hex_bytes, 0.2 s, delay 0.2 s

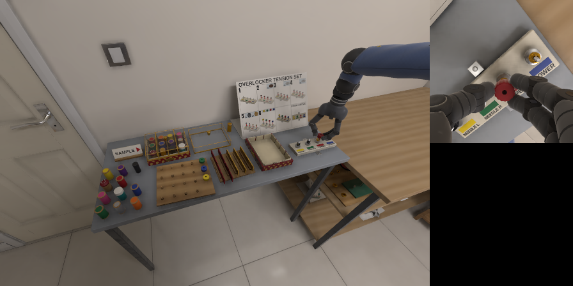R 526 581 676, -1 100 1, 88 1 -48, 17, tips 0 -19 177, 15 21 178, -15 19 178. Base. Head 4 43. Camera 655, 0 69 73, 100 1 0

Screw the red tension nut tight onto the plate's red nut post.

8107FD80B800805BEEFD9800800800800800800800800800800800800800800
